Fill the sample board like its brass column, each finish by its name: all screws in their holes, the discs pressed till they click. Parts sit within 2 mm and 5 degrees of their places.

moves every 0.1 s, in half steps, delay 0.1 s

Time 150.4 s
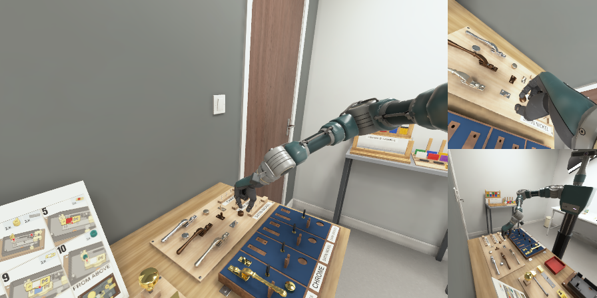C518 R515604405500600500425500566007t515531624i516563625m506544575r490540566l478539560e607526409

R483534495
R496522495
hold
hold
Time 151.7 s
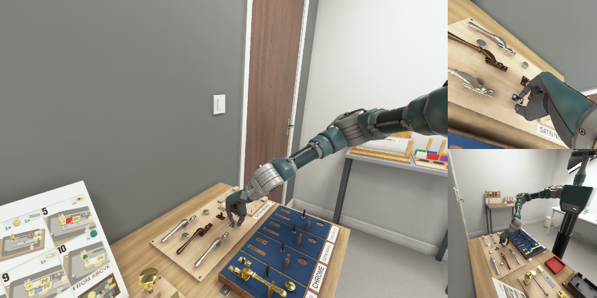C518 R511617405499600500425500566007t515531624i516563625m506544575r490540566l478539560e603533407

Rt500503500i500498500
Rt500505500i500496500
hold
Rt500504500i500496500
Rt500504500i500496500
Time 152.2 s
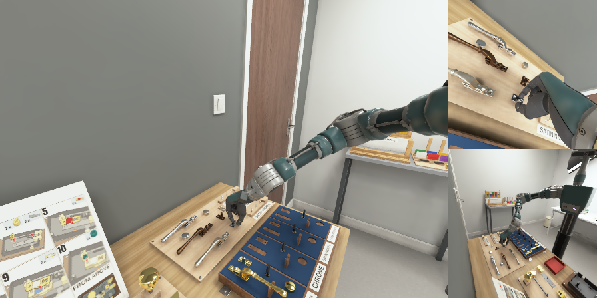C518 R511617405499600500425500566001t515536624i516559625m506544575r490540566l478539560e603533407

Rt500504500i501496500
Rt500504500i501496500
Rt500501500i500498500
Rt500505498i500495498m500500498r500500499l500500499
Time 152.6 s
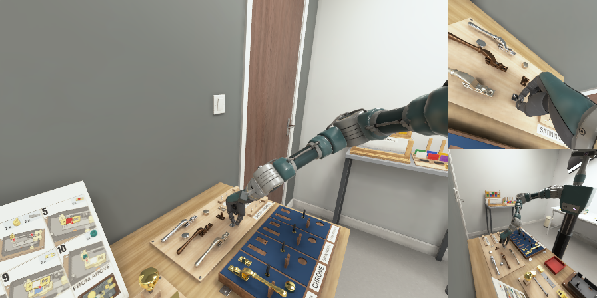C518 R511617405499600500425500566000t515539625i516556626m506544575r490540566l478539560e603533407

Rt501507497i501493497m500500497r500500497l501500497
Rm500500497
Rt501508498i501493498m500500497r500500497
Rm500500497r500500497l500500498
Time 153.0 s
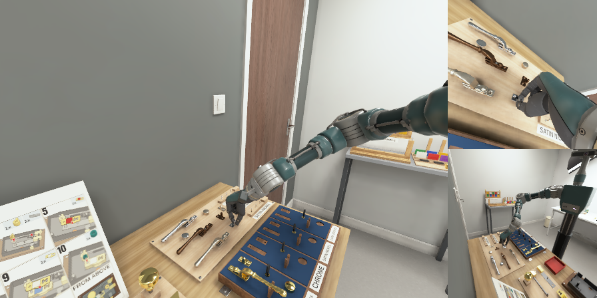C518 R511617405499600500425500566000t515539624i516555625m506544572r490540563l479539557e603533407

Rm500500497l500500498
Rm500500497r500500497l500500498
R500496497m500500497l501501498
R500484497
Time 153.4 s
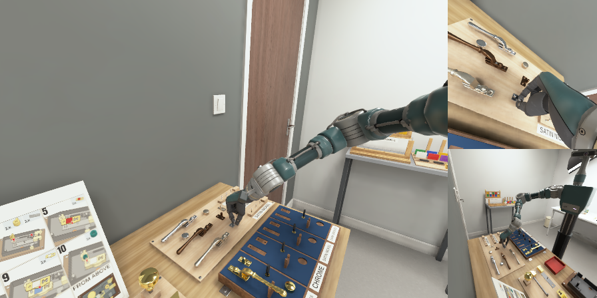C518 R511617405499600500425500566000t515540624i516555626m506544568r490540560l479539555e603533407

R500468497m500500497r500501498l500501498e504480507
R503448495500506500500
R506436492500512497500
R510442484499524493500r499502499l500501499
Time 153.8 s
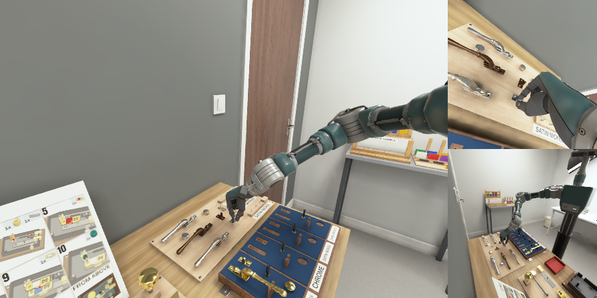C518 R511609404500600500427500568000t515540624i516555626m506544565r490541558l479541553e604528408

R512456480498532491500
R515474477498536491500
R514486479496538493500
R515496477495538491500
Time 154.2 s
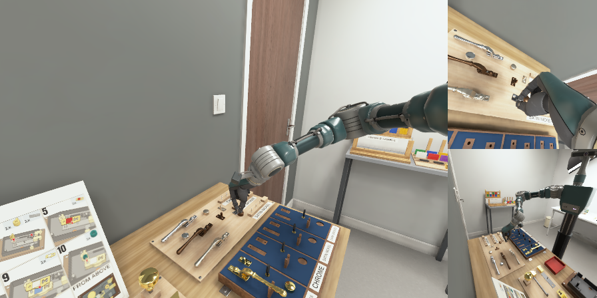C518 R514601401505600498445504583000t515540624i516555626m506544565r490543557l478542552e600528408

R515500477495538491500e469506494
R515500477496538493500
R514498479496538493500
R516500479494538492500
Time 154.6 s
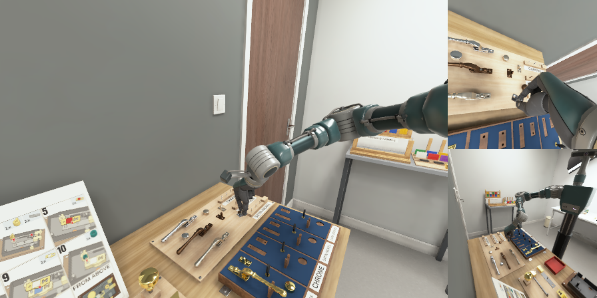C518 R517601396509599492470510595000t515540624i516555626m506544565r490543557l478542552e595530406

R516500479494538492500
R516498479495538494500
R516498479493538495500
R516500479493538495500
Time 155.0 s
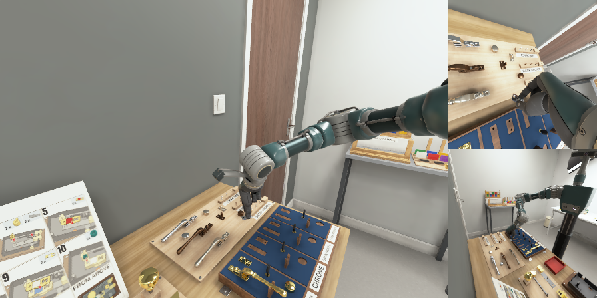C518 R520601392510598485498515599000t515540624i516555626m506544565r490543557l478542552e591533405

R516500479493538495500e488506495
R516500479492538496500
R516498479492538496500
R518500478492538496500
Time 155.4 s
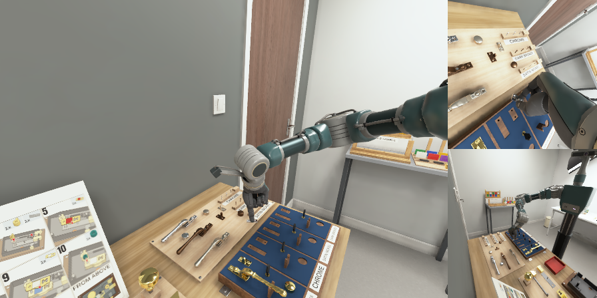C518 R524601388507597477526521594000t515540624i516555626m506544565r490543557l478542552e589535404

R516500479490536498500
R518500480492536499500
R519500479492538499500
R518506478492538499500
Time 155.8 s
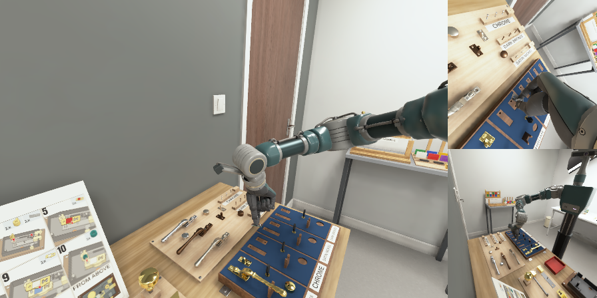C518 R527602384501595470551526582000t515540624i516555626m506544565r490543557l478542552e591538403

R516514479492536499500
R511528486496524501500e509510498
R506536492498510501500
R502524496
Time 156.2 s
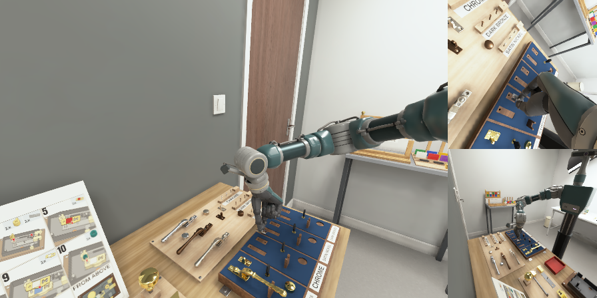C518 R529606380494594466567529568000t515540624i516555626m506544565r490543557l478542552e592540402

R500508497
R500500497500500500500
hold
R502500496
R502506493503496497500
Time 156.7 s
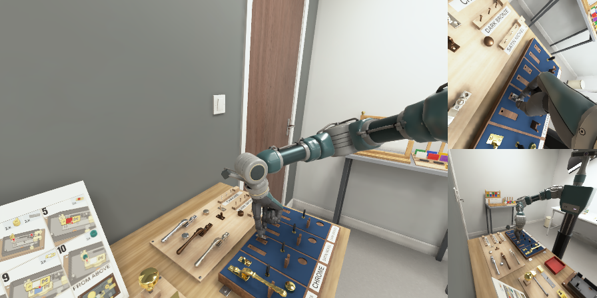C518 R529608380494594466567529568000t515540624i516555626m506544565r490543557l478542552e592541402

R501512492507494496500
R499514493507496496500
R499510496
R497504500501500502500
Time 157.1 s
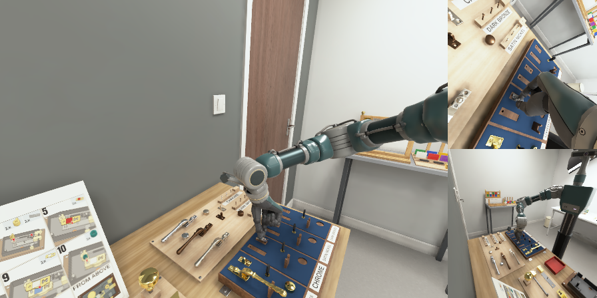C518 R529611379497595469566525571000t515540624i516555626m506544565r490543557l478542552e590542401

R497502503504500505500
R502502499514500514500
R506502492522500521500
R509502495518500516500
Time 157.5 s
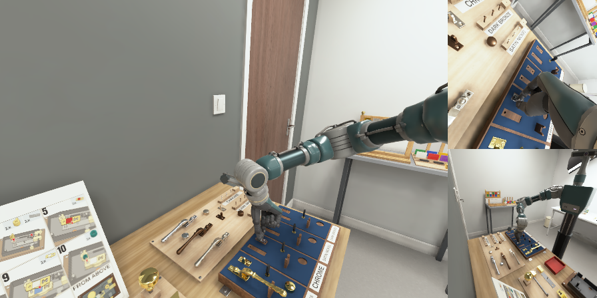C518 R529611380490596475564525572000t515540624i516555626m506544565r490543557l478542552e593543401

R507502499511500507500
R504502499507500499500
R503502497509500495500
R501502494517500486500
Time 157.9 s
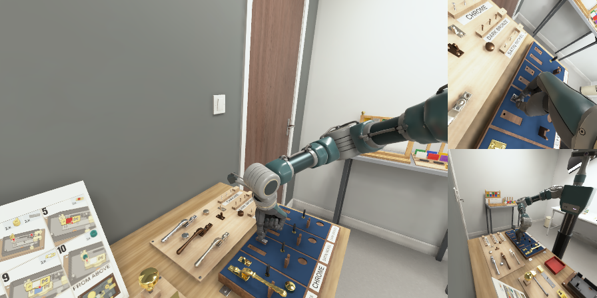C518 R530612380486598483563522574000t515539625i516555625m506544565r490543557l478542552e593543401

R500504490525500480500
R495504488528500480500e441510476
R497504490524500483500e444502479
R499502493515500487500e463498486
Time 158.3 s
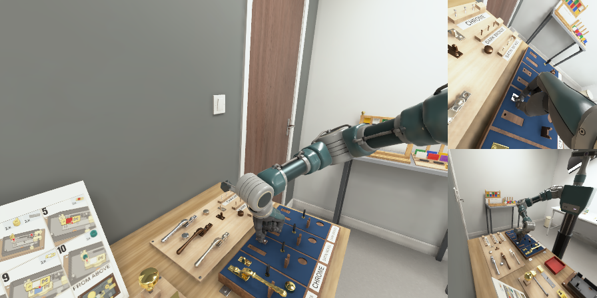C518 R529613379499600500565501576000t515539625i516554625m506544565r490543557l478542552e581545396

R501500494
hold
R500500497
hold
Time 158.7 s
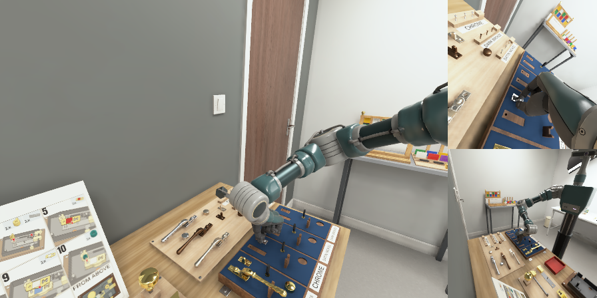C518 R529613379503600504565495576000t515539625i516554625m506544565r490543557l478542552e579545396

hold
Rt501504499i501497499
Rt500499500i500499500
Ri500501500
Rt500498500i500501500
Rt500498500i500502500
Rt500497500i499503500
Rt500494500i499506500m500499503r500500502l500499502
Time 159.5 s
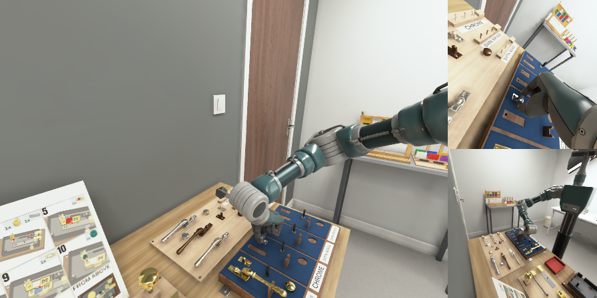C518 R529613379503600504565495576000t515536625i516557626m506544565r490543557l478542552e579545395

Rm500499505r500500504l501498505
Rt500497500m500500504r500500504
Rt500498500m500500502r500498505l500500503
Rm500500502l500500502
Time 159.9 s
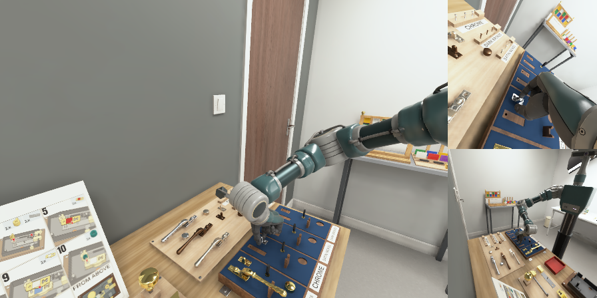C518 R529613379503600504565495576006t515532625i515562626m507544569r490542562l479540557e579545395

Rt500499500m500500502r500498503l500500502
Rm500500502r500500502
Rt500501500m500500502r500500502
Rm500500502l501500501
Rm500500502
Rm500500502l500499501
R500490497e498490504
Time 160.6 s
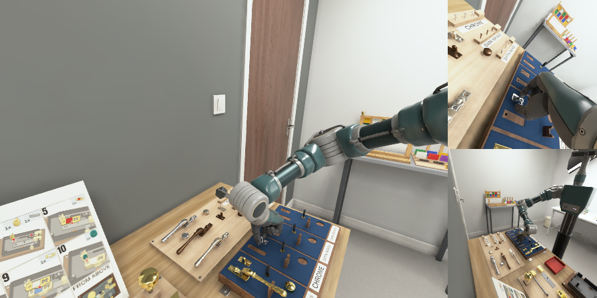C518 R529613379503600504565495576006t515532625i515562626m507543573r490540566l479540559e579545395

R500476497e493474511
R495460507e493462516
R486452521500502500500l501500500e492456519
R473458543498502501500e491460515
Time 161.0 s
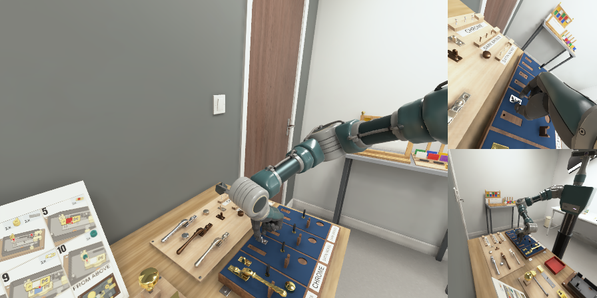C518 R529607380502600504565495576006t515532625i515562626m507543574r490540566l478539560e578538398

R458474565498502501500e493468511
R448488581498504501500e488476505
R444494587498504501500e480482498
R442496587498504501500e472486492
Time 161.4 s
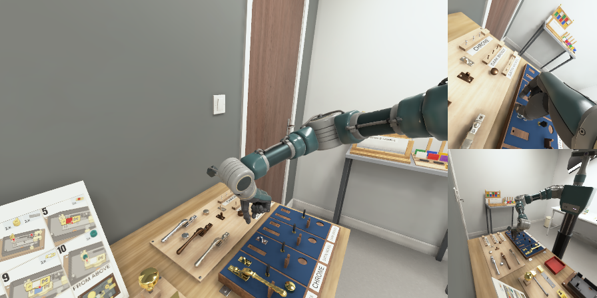C518 R519603395502600502567497574006t515532625i515562626m507543574r490540566l479539560e575533399

R443498585500502503500e470488488
R444498587500502503500e463490484
R444500587500504503500e454494476
R448506579500504503500e445496467
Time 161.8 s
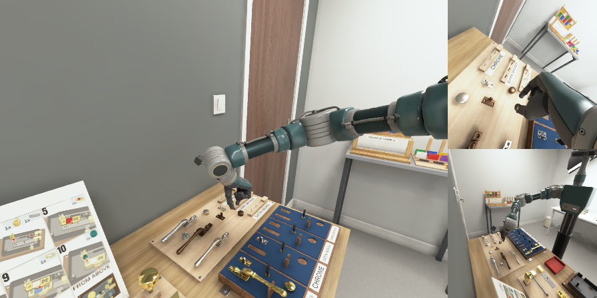C518 R507602414501600500569499573006t515532625i515562626m507543574r490540566l479539560e567530396

R456520567500502503500e443506459
R468530547
R483536524
R495530507501500502500
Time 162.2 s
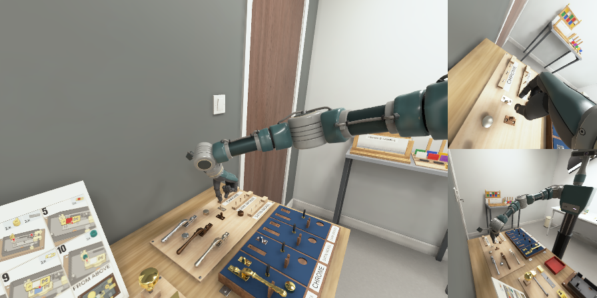C518 R499607427500600499570501571006t515532625i515562626m507543574r490540566l479539560e557532388

R502516499
hold
hold
hold
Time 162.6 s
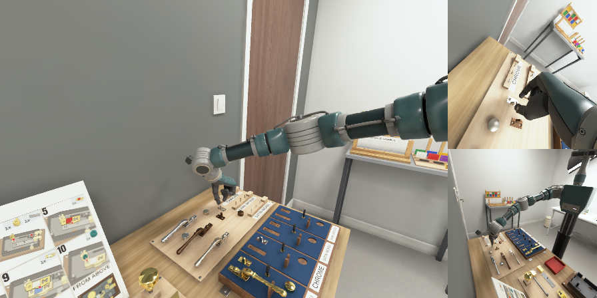C518 R498610428499600499570501571006t515532625i515562626m507543574r490540566l479539560e557534387

hold
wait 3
R503512495
R503528495
R502532496
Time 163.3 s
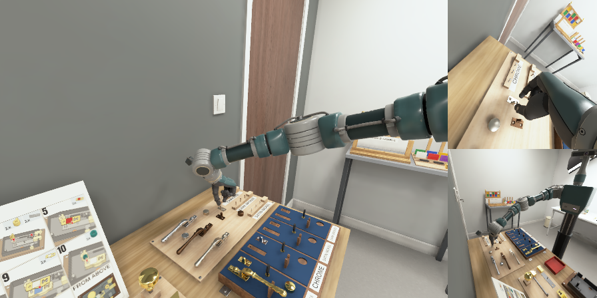C518 R499613427499600499570501571006t515532625i515562626m507543574r490540566l479539560e556535385

R502526496
R502512496
hold
R503498497
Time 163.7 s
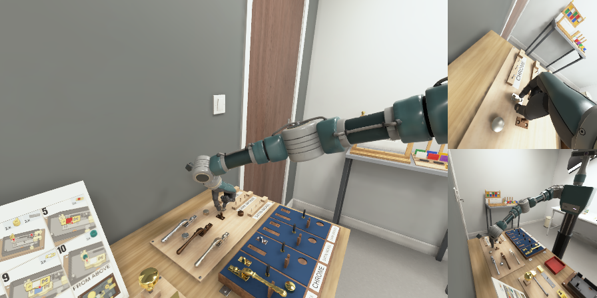C518 R498617427499600499570501571006t515532625i515562626m507543574r490540566l479539560e554537383

Rt500506500i501494500
hold
Rt500506500i501494500
Rt500506500i500494500
